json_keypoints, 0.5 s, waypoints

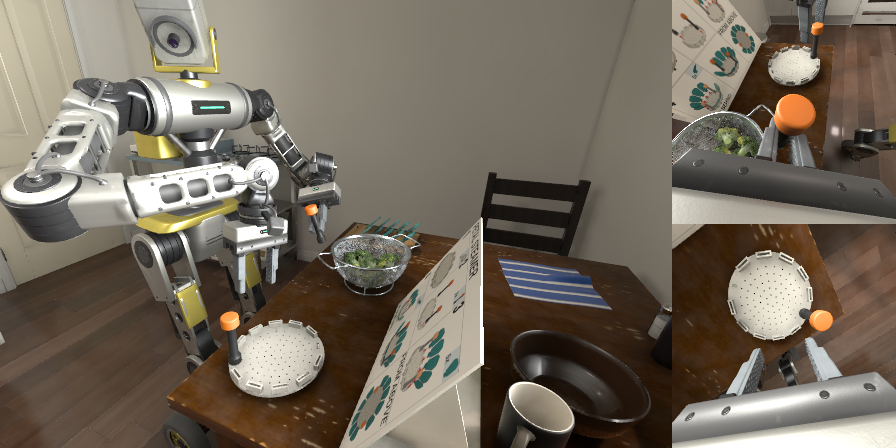R 405 -195 158, 0 -14 -99, -23 -96 14, 58. L 380 62 174, 33 -67 -66, -94 -19 -28, 15. Base. Camera 796 -573 484, -46 81 -37, 87 49 1
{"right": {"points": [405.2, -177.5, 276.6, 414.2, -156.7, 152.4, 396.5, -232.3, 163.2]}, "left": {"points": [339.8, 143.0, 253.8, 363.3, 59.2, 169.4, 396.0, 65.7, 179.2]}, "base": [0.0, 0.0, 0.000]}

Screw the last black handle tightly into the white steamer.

{"right": {"points": [387.0, -130.3, 287.0, 386.9, -114.1, 161.8, 420.2, -183.3, 177.3]}, "left": {"points": [346.0, 86.2, 246.9, 383.0, 6.9, 164.1, 401.4, 11.1, 170.8]}, "base": [-0.1, 0.0, 0.000]}
